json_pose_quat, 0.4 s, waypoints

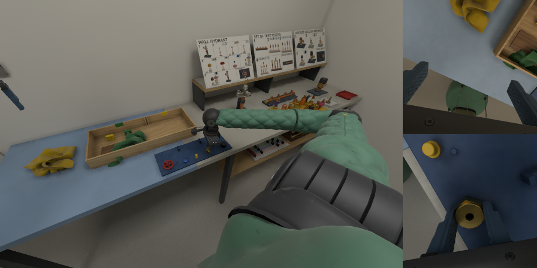R 506 -470 808, 0 0 -100, 91 -42 0, 35. L 857 158 1147, 0 0 -100, 0 -100 0, 110. Head -42 41. Camera 124 -60 1410, 56 -50 -66, -67 -74 0
{"right": {"position": [0.506, -0.470, 0.808], "rotation": [0.001, -0.842, -0.539, -0.001], "gripper": 0.035}, "left": {"position": [0.857, 0.158, 1.147], "rotation": [0.001, -1.000, 0.000, 0.001], "gripper": 0.110}, "head": [-0.734, 0.714]}

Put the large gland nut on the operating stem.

{"right": {"position": [0.507, -0.473, 0.832], "rotation": [0.002, -0.839, -0.543, -0.001], "gripper": 0.025}, "left": {"rotation": [0.002, -1.000, 0.000, 0.001]}}
